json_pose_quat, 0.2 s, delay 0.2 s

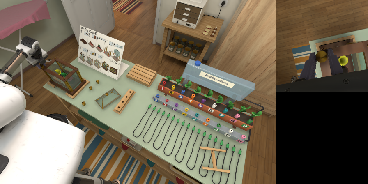R 633 456 192, 8 34 -94, 97 -23 0, 27. Base. Camera 155 -369 916, 54 15 -83, 29 -96 1
{"arm": {"position": [0.633, 0.456, 0.192], "rotation": [0.108, -0.771, -0.613, -0.138], "gripper": 0.027}, "base": [0.000, 0.000, 0.000]}

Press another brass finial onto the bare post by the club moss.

{"arm": {"position": [0.632, 0.453, 0.201], "rotation": [0.106, -0.771, -0.613, -0.137], "gripper": 0.038}}
